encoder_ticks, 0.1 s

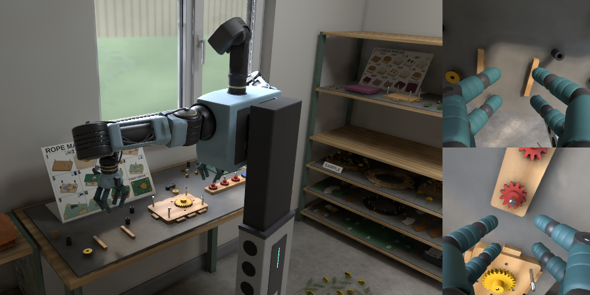R joints 102 53 -139 135 -114 56 74, 297 -189 96, 0 3 -100, -98 -20 0, 39, tips 18 -27 131, 19 28 131, -19 27 131, -19 -26 131. L joints 98 76 -123 124 -103 68 -40, 364 300 128, 0 0 -100, 0 -100 0, 33, tips 19 25 131, 19 -25 131, -19 -25 131, -19 25 131. Torso joints 763. Base. Camera -686 1075 820, 56 -76 -34, -79 -61 4
3213,2648,467,3582,748,2688,2896,39,18,-27,131,19,28,131,-19,27,131,-19,-26,131,3165,2910,645,3456,876,2820,1592,33,19,25,131,19,-25,131,-19,-25,131,-19,25,131,763,0,0,2048

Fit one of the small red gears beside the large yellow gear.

3225,2665,451,3570,751,2691,2840,39,18,-28,131,19,27,131,-19,26,130,-19,-26,131,3165,2910,645,3456,876,2821,1592,34,19,25,131,19,-25,131,-19,-25,131,-19,26,131,763,0,0,2048
